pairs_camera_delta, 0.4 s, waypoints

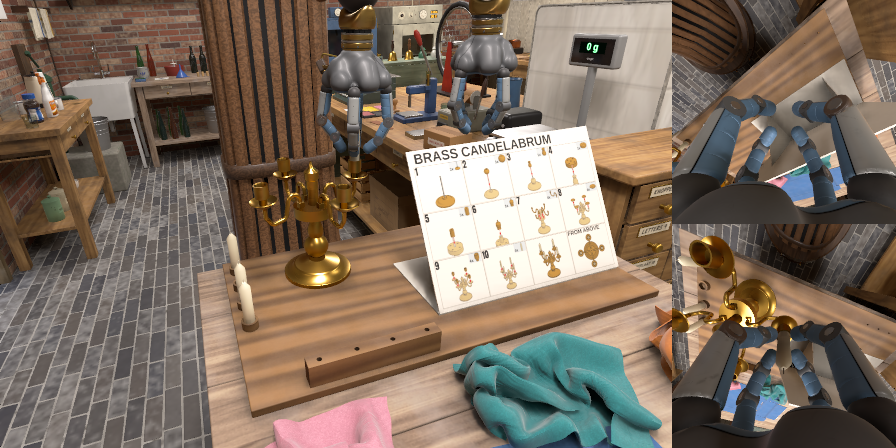R 39 -162 878, 0 91 42, 99 4 -9, 33, tips 0 -26 178, 27 0 179, 0 26 179, -27 0 179. L 307 -219 938, 4 90 44, 89 -24 39, 40, tips 0 30 179, 30 0 179, 0 -30 179, -30 0 179. Base. Camera 515, -4 -90 -44

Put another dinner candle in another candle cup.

R: position x=-3 y=-68 z=-34 grip=+1 thumb thumb_x=+0 thumb_y=+1 thumb_z=+0 index index_x=+1 index_y=+0 index_z=+0 middle middle_x=+0 middle_y=-1 middle_z=+0 ring ring_x=+0 ring_y=+0 ring_z=+0 | L: position x=+0 y=+0 z=+0 grip=+1 index index_x=+0 index_y=+0 index_z=+0 middle middle_x=+0 middle_y=+0 middle_z=+0 ring ring_x=+0 ring_y=+0 ring_z=+0 | base forward=+0 left=+0 turn_left=+0.0
